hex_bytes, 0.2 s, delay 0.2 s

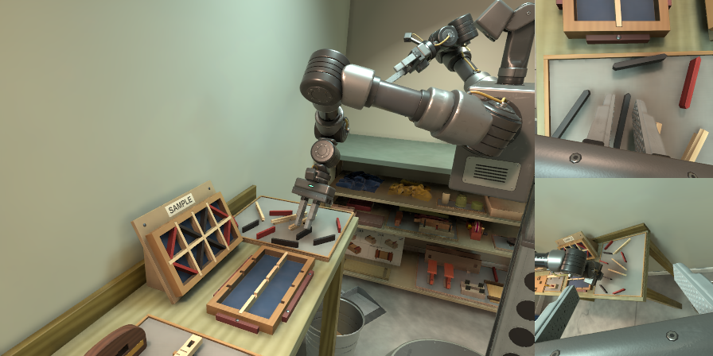R 432 58 1302, -80 58 -19, 9 42 90, 110. L 112 451 942, -30 88 -36, -77 0 63, 22. Camera 509, 1 32 95, 100 -2 0

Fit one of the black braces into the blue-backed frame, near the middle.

800800800800800800000800800800800800800CDC
